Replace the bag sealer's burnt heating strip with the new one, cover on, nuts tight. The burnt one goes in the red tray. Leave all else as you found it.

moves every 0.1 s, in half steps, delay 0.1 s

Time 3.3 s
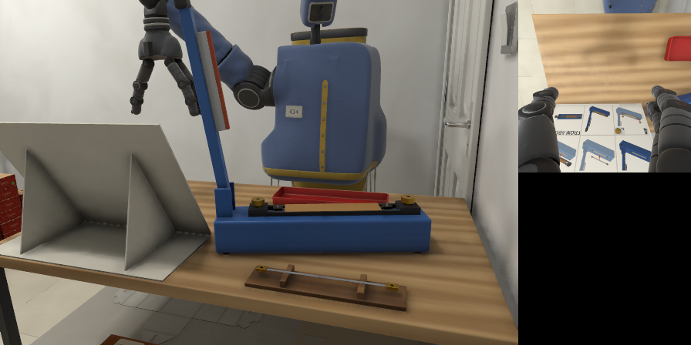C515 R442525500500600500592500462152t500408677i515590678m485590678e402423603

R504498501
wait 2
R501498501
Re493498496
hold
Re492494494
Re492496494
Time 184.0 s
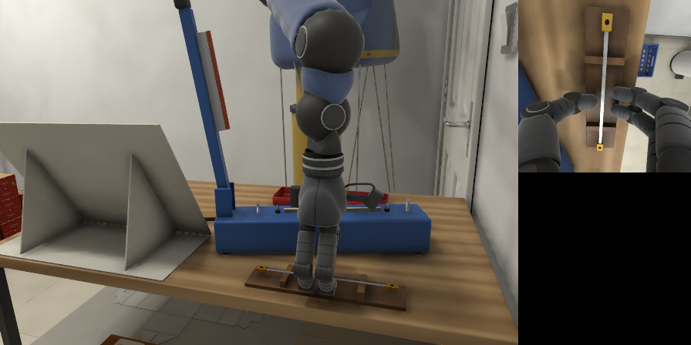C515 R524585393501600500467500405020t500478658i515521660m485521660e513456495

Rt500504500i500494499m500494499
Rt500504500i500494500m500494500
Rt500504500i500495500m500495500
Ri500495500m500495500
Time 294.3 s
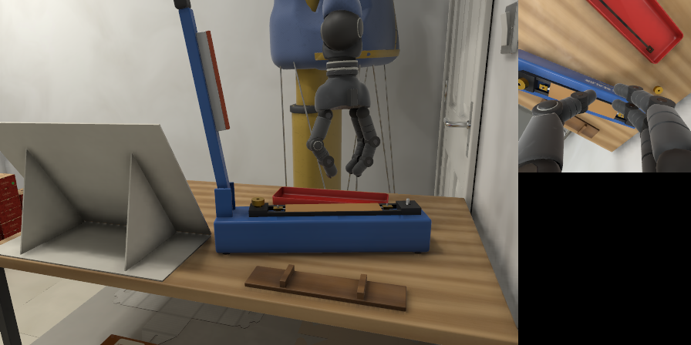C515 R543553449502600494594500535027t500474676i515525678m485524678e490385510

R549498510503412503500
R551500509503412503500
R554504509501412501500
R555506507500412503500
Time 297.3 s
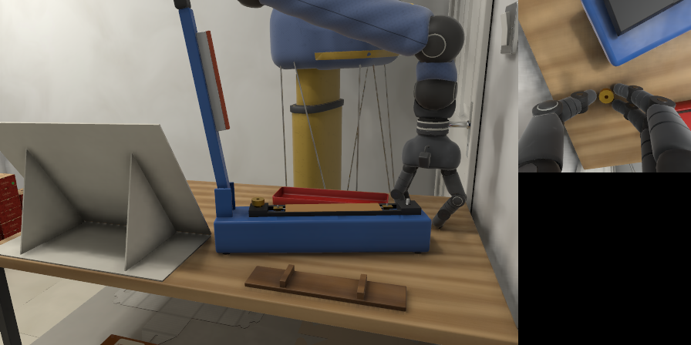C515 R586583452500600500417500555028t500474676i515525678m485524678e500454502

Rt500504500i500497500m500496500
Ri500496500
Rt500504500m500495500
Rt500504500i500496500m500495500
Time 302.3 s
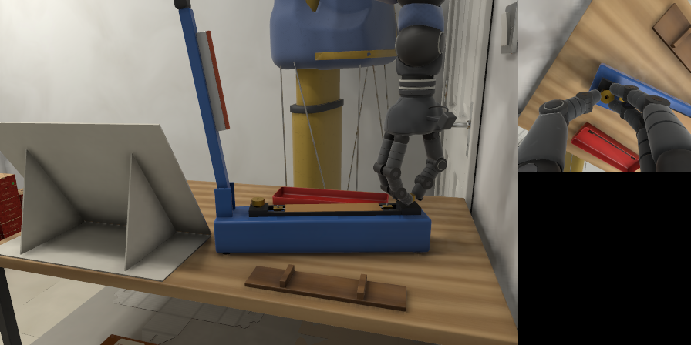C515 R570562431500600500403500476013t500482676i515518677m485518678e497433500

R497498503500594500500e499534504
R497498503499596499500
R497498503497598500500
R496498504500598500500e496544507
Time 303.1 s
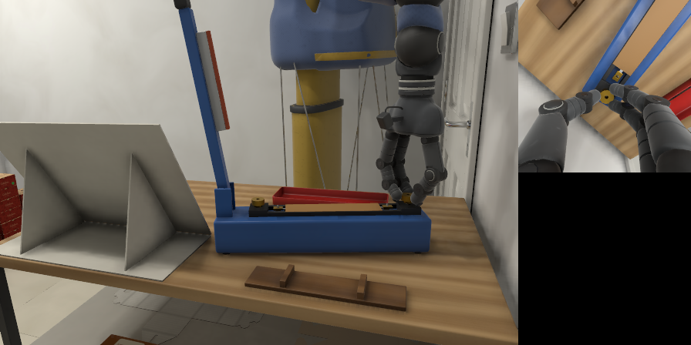C515 R569562430500600500463500593013t500482676i515517677m485517678e495438501

R496498507500596500500
R496500507500596500500e497552511
R496498507500598500500e496552513
R496498507500598500500e499554513
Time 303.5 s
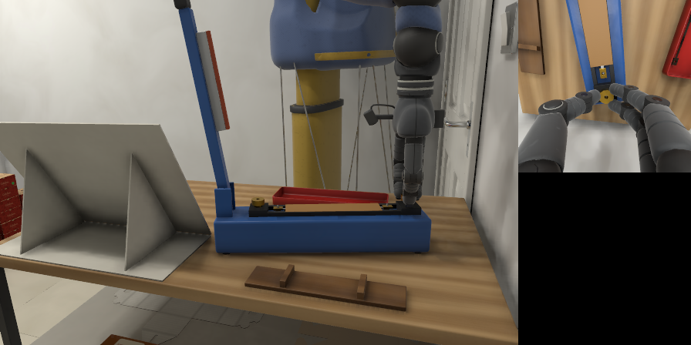C515 R569562430500600500535500594013t500481677i515517677m485517678e494443503

R497500508500596500500
R497500508500596500500
R499498510500596500500
R499500510500596500500
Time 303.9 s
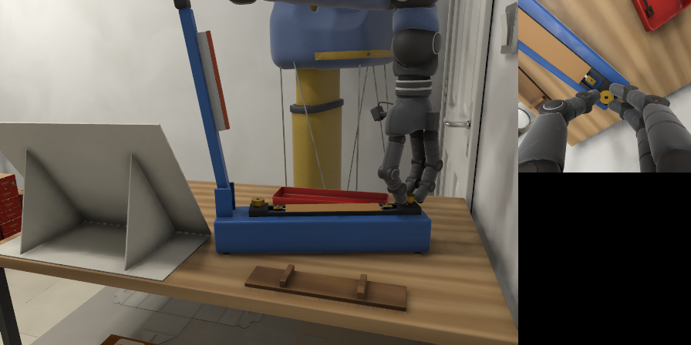C515 R568562431501600500588500547013t500482677i515517677m485517678e493451505

R500500508500596500500
R500498508500590500500e504508499
R500500508500586500500
R500500508500586500500
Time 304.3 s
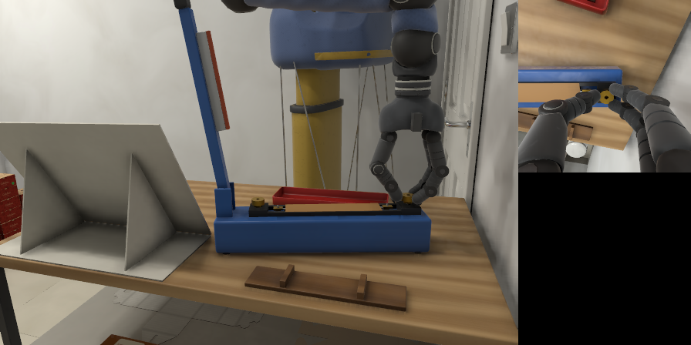C515 R568562431500600500598500480013t500482676i515517677m485517678e493456507

R500498508500586500500e506502497
R501500507500584500500e506492494
R501500507500584500500
R501498507500586500500e504498496
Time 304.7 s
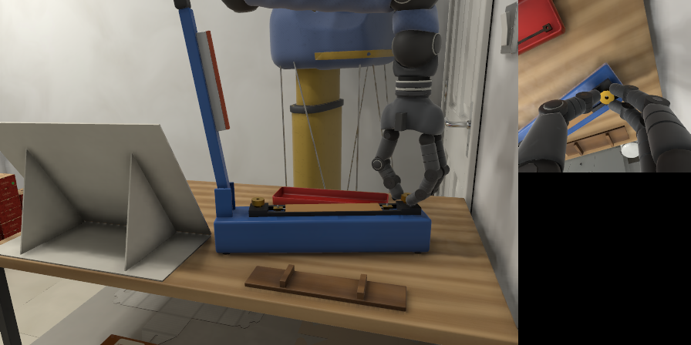C515 R568562432500600500566500425013t500482676i515517677m485517678e493456507

R503498506500590500500e504494496
R503498506499592499500
R503498506499590499500e503498497
R501498504500584500500e504450484
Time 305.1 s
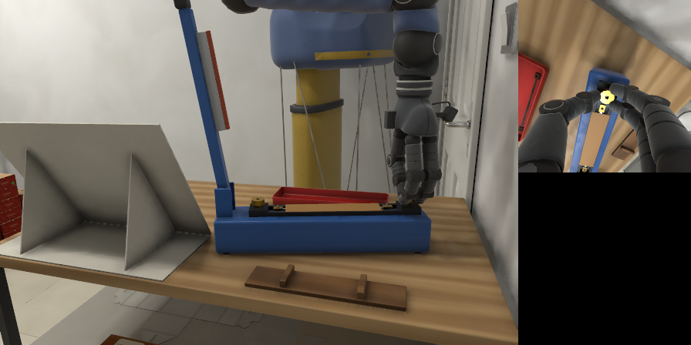C515 R569562432500600500504500400012t500483676i515518677m485518678e493456507

R501498504500562500500e507444482
R500498503500534500500e503466492
R499498504500514497500
hold
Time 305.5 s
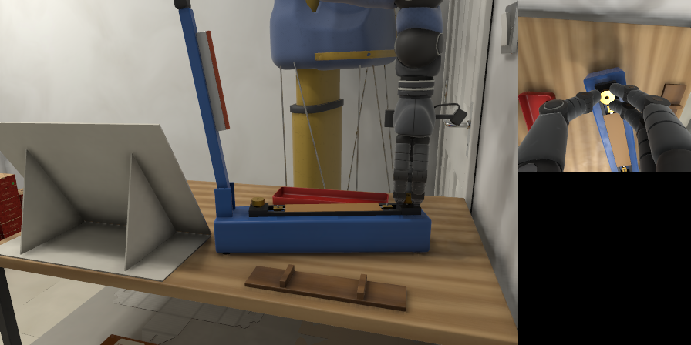C515 R569562432500600500466500406013t500483676i515518677m485518678e494446504

R499498504500500500500
R499498504
hold
hold
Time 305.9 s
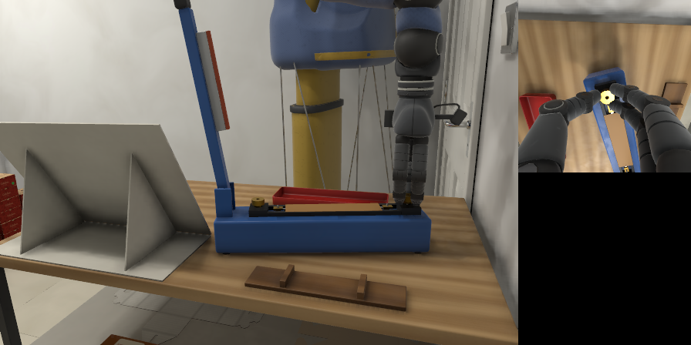C515 R569562432500600500465500406013t500483676i515518677m485518678e494445503

hold
Rt500504498i500497499m500495499
Rt500501500i500499500m500499500
Rt500499500i500501500m500501500
Rt500498500i500503500m500503500
Rt500496500i500504500m500504500
Rt500496500i500504500m500504500
hold
Rt500497500i500501500m500501500
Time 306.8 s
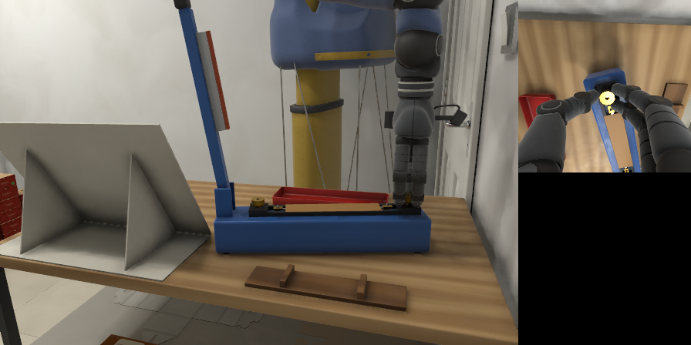C515 R569563432500600500465500406021t500479676i515522677m485522678e494445504

R497494506500488500500
R497492503500452500500
R497490500500420500500t500499500
R497490500500408500500i500501501e509454489
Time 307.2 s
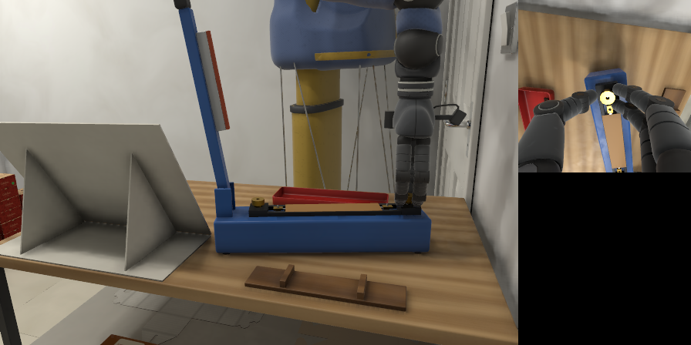C515 R569562432500600500480500402025t500476676i515523677m485523678e494444503

R494494503500406500500
R494492503499404499500
R494496506501406499500
R494492503501406499500
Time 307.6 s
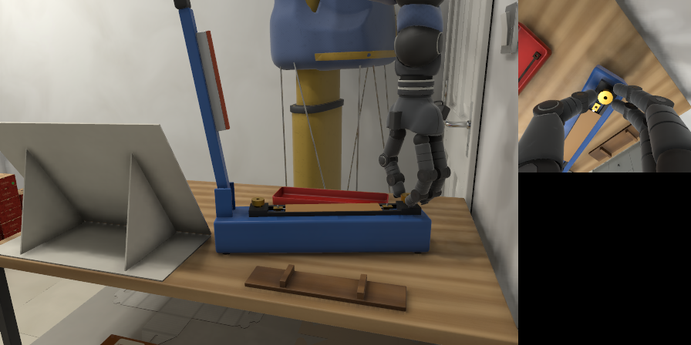C515 R569562432500600500549500413026t500475676i515524678m485523678e496432500

R497496503500406500500
R497494500499406499500
R497496503500406500500
R497494503500404500500
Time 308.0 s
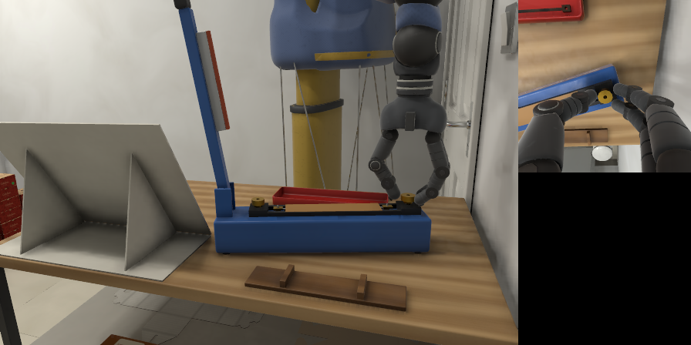C515 R569562431500600500594500467026t500475676i515524678m485523678e496430500

R497496503500404500500
R499496501500406500500
R500496503500406500500
R499496504499406501500
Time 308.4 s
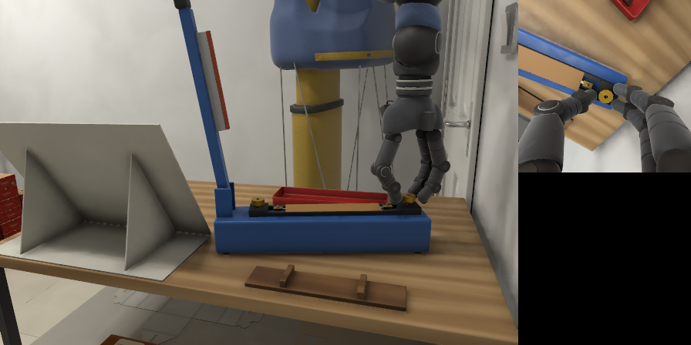C515 R569562431500600501593499537026t500475676i515524678m485523678e496431500

R500494503497406500500
R500494503500404500500
R500496503500404500500
R501496501500406500500
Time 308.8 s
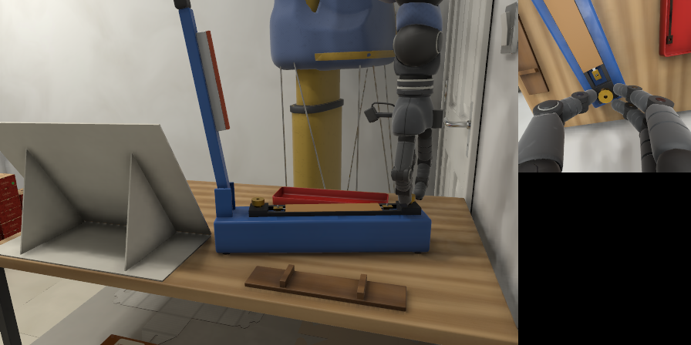C515 R569562431500600500545500589026t500475676i515524678m485523678e497431500

R500496503500406500500
R500498506500406500500
R501496504500406500500
R501496504500406500500
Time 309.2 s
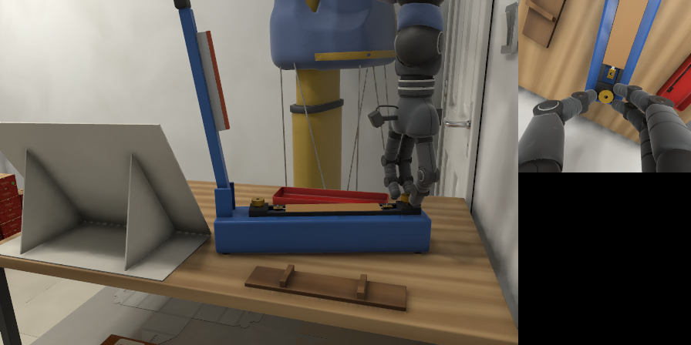C515 R569562431500600500475500597026t500475676i515524678m485523678e497432500

R500496506500406500500
R500494506499404499500
R500494506499404499500
R499496504500406500500
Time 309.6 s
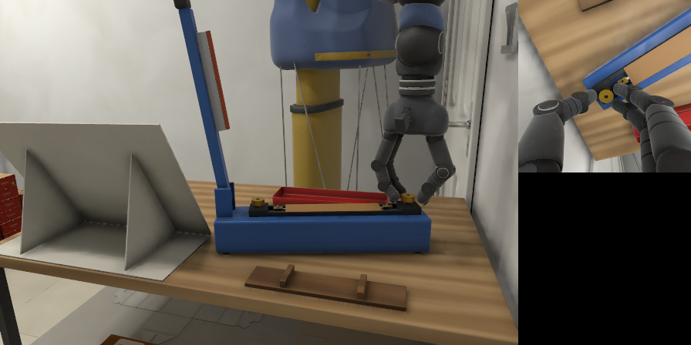C515 R570562431500600500418500557026t500475676i515524678m485523678e497431500

R499496504500406500500t500502500i500497500m500497500
R499496504500412500500t500505500i500494500m500495500
R500496506500420500500m500495500
R500496506500442500500t500505500i500494500m500495500
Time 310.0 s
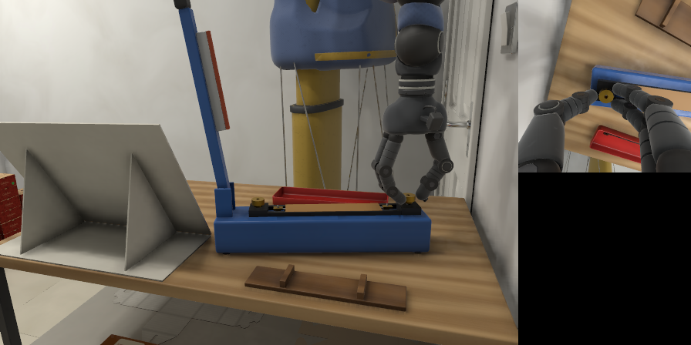C515 R570562431500600500400500490022t500477676i515522678m485521678e497431500

R499496504500468500500t500505500i500499499m500495500
R499496504500492500500t500501500i500497499m500499500
R500496503499510499500t500505498i500494498m500496498
R499496501499538499500t500508496i500491497m500494497
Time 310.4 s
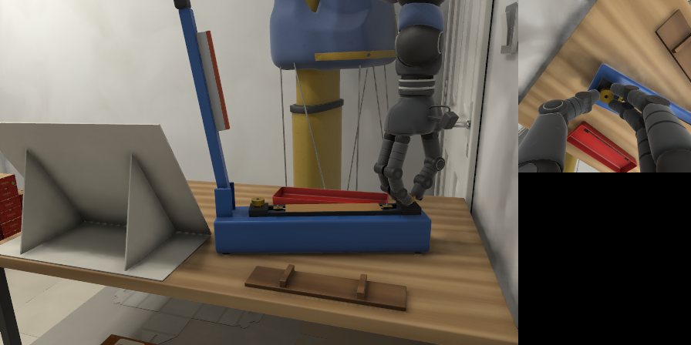C515 R570562432500600501407500463015t500481677i515519678m485518679e497431500

R499496501500568500500
R499496501500584500500t500509496i500492497m500493497
R499494501500592500500t500510496i500491497m500492497
R499494501499594501500t500512496i500490497m500491497
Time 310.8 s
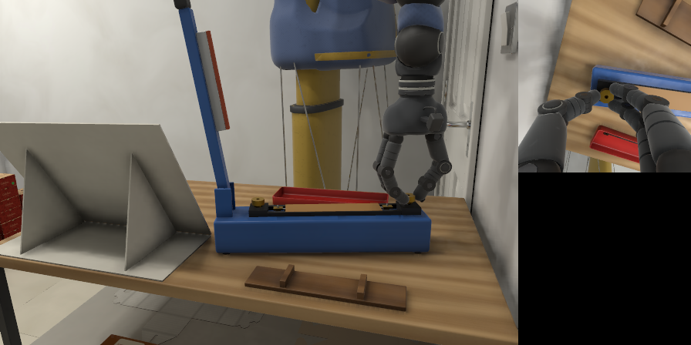C515 R570562431500600500400500506013t500481676i515517678m485517678e497431500

R499494501499594501500
R497494503500594500500
R497494503499596499500t500512495
R497494503499596499500
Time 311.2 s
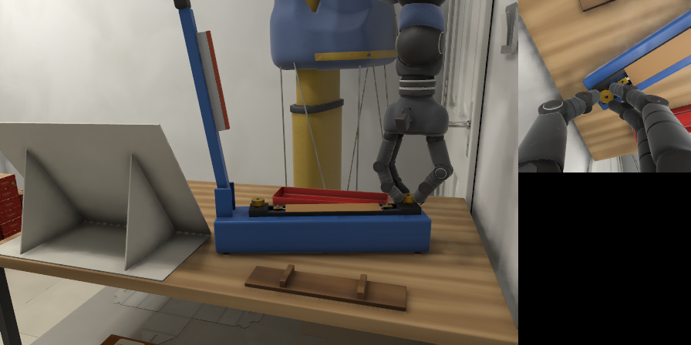C515 R569562431500600500428500570013t500481676i515517678m485516678e497432500

R497494503500594500500
R497494503500594500500
R496494504500594500500
R497494506500594500500e501524501
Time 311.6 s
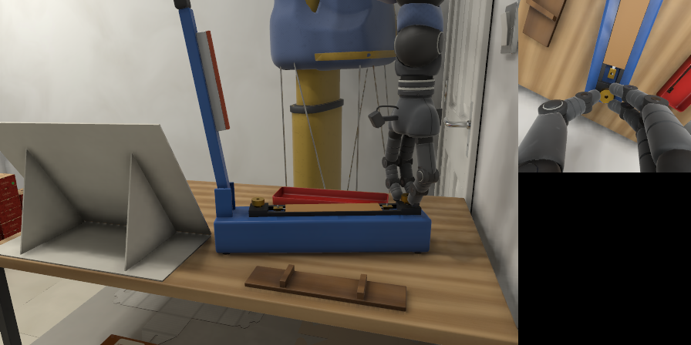C515 R569562430500600500492500600012t500482676i515517678m485516678e497431500

R497494506500594500500
R497494506500594500500
R497494506500596500500
R497494506499596501500
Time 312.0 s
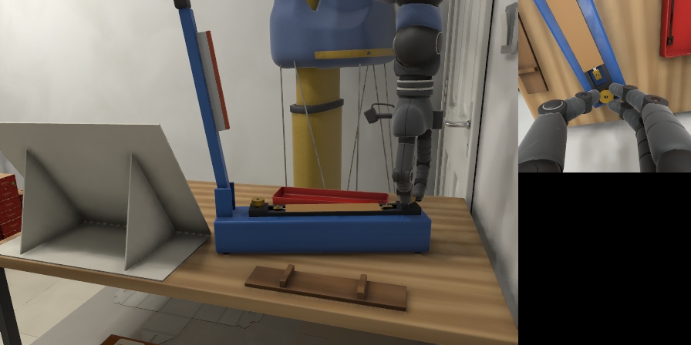C515 R569562431500600501559499581013t500481676i515517678m485516678e497431500

R499494507499594501500
R499494507499594499500
R499494507499594499500
R499494507500594500500
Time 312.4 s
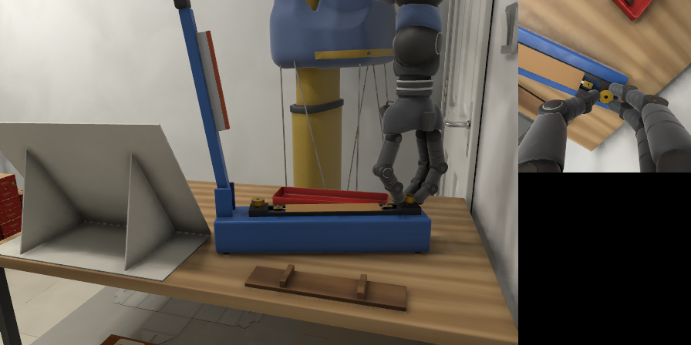C515 R568562431500600500598500521012t500481676i515517678m485516678e497430500

R500494506500594500500
R500494506500596500500
R501494507499596499500
R501494507499594499500e496528504
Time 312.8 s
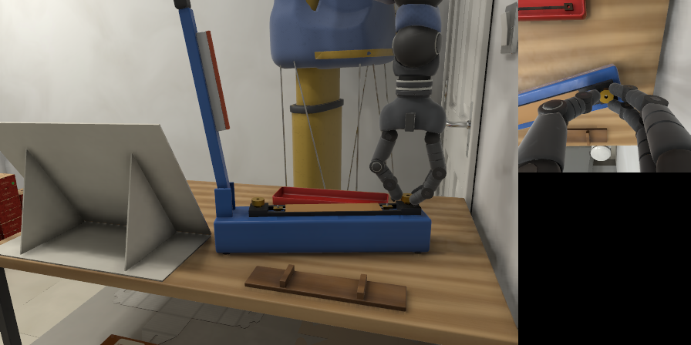C515 R568562431500600500588500452012t500481676i515517678m485516678e496431500

R500494506500594500500
R501494504500594500500
R501494504500594500500
R501494504499592499500e500530503
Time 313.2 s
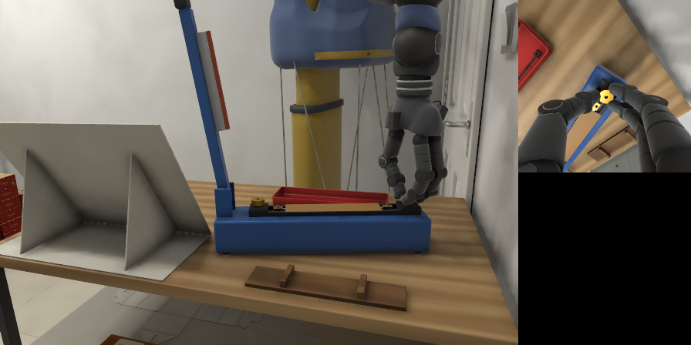C515 R569562432500600500535500406012t500481676i515516678m485516678e496434501

R501494504499586499500
R501494504499568499500t500507497i500495498m500495498
R500494503500542500500t500501500i500499500m500499500
R500494503500520500500t500498500i500501500m500501500
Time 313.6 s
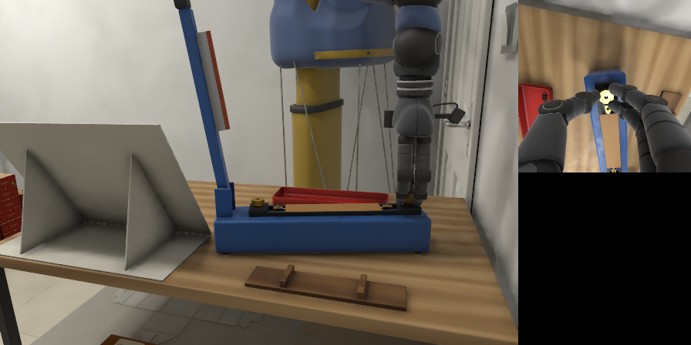C515 R569562432500600500474500404012t500481676i515516678m485517678e495436502

Rt500497500i500502500m500503500
R499494504t500497500i500504500m500504500
Rt500497500i500504500m500504500
hold
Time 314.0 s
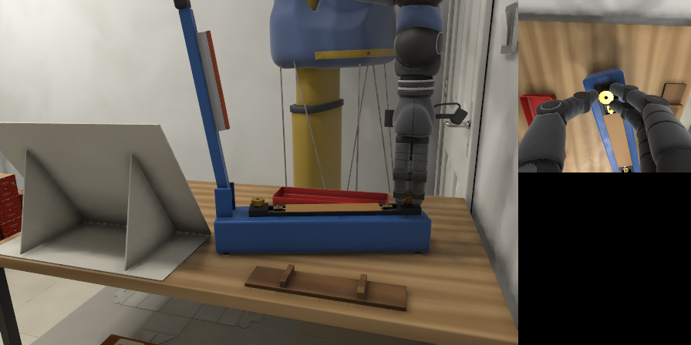C515 R569562432500600500465500406018t500478676i515519678m485520678e495438502

Ri500504500
Rt500499500m500501500
Ri500502500m500501500
hold
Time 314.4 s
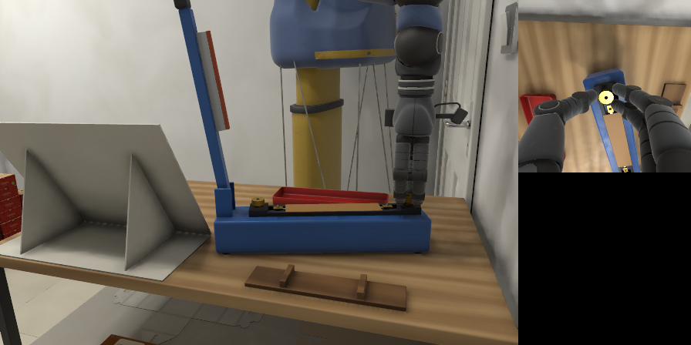C515 R569562432500600500465500406024t500476677i515523678m485522678e495438502

hold
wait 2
R494494506
hold
hold
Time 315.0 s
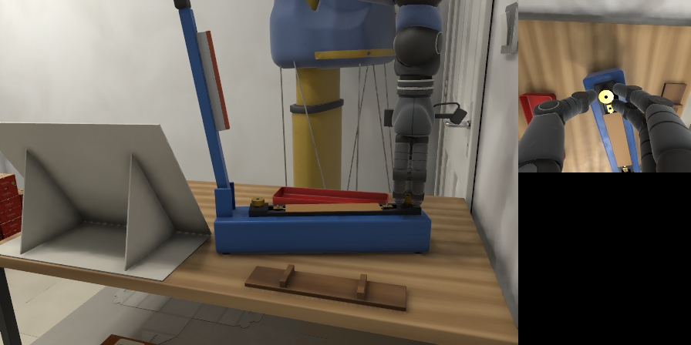C515 R569562432500600500465500406025t500476677i515524678m485523678e495437502

hold
R494494506500460500500
R494494506500422500500
R496494504500408500500
